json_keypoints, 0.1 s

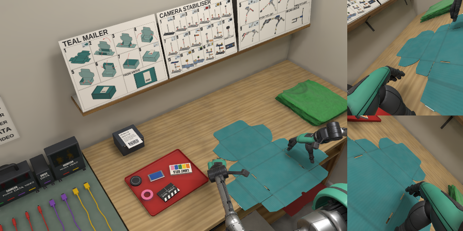R 443 -53 903, -8 -1 -100, 96 26 -8, 96, tips 15 -12 123, 21 106 124, 4 106 125, -13 107 122, -28 104 102. L 494 341 904, 5 -14 -99, -87 49 -11, 96, tips 15 12 123, 21 -106 124, 4 -106 125, -13 -107 122, -28 -104 102. Base. Camera -198 878 2019, 68 -31 -66, -43 -90 -2
{"right": {"points": [453.0, -51.5, 1022.4, 387.7, -68.6, 907.5, 499.2, -38.1, 898.1], "thumb": [15.0, -12.1, 123.0], "index": [21.1, 106.0, 124.1], "middle": [3.9, 106.3, 125.1], "ring": [-12.5, 106.7, 121.6], "little": [-28.1, 104.4, 102.2]}, "left": {"points": [487.5, 358.0, 1022.2, 443.5, 369.5, 896.9, 543.9, 312.9, 910.2], "thumb": [15.1, 12.2, 123.0], "index": [21.1, -106.0, 124.1], "middle": [4.1, -106.2, 125.3], "ring": [-12.5, -106.9, 121.5], "little": [-28.1, -104.4, 102.2]}, "base": [0.0, 0.0, 0.000]}

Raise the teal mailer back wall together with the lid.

{"right": {"points": [433.3, -19.4, 1020.3, 372.3, -36.1, 903.0, 483.5, -3.5, 897.9], "thumb": [14.9, -12.0, 123.1], "index": [21.1, 105.6, 124.2], "middle": [3.9, 106.5, 124.9]}, "left": {"points": [496.1, 377.8, 1018.4, 465.0, 389.9, 889.4, 553.7, 319.2, 913.5], "thumb": [15.0, 12.0, 123.1], "index": [21.1, -105.6, 124.2], "middle": [4.3, -105.8, 125.2]}, "base": [-0.1, 0.0, 0.000]}
